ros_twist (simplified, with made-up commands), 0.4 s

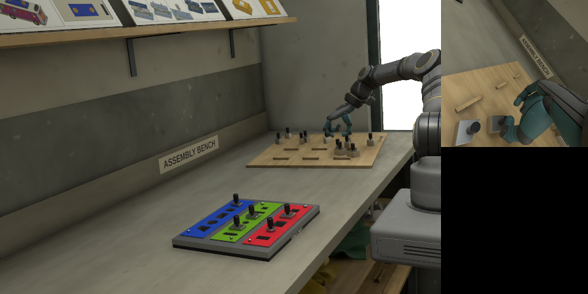R 429 -386 69, 2 2 -100, 93 37 3, 12, tips 14 22 90, 14 57 92, 5 36 62. Base. Camera -129 1218 433, 52 -83 -21, -85 -51 -10

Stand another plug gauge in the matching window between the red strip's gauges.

twist: {linear: {x: -0.001, y: -0.008, z: 0.000}, angular: {x: 0.01, y: 0.01, z: -0.01}}
gripper: {position: 0.013}
thumb: {thumb_x: 0.000, thumb_y: 0.000, thumb_z: 0.000}
index: {index_x: 0.000, index_y: 0.000, index_z: 0.000}
middle: {middle_x: 0.000, middle_y: 0.000, middle_z: 0.000}
cmd_vel: {linear: {x: 0.000, y: 0.000}, angular: {z: 0.000}}
